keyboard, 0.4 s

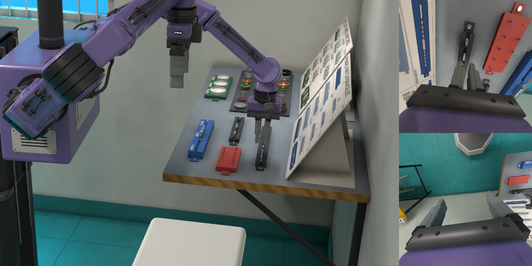R -28 477 1396, 0 100 0, 8 0 100, 94. L 212 804 1799, -1 100 1, -99 -1 16, 14. Base. Camera 868, 1 40 91, 100 -3 0

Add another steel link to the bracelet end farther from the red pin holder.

L> d2 f11 s1
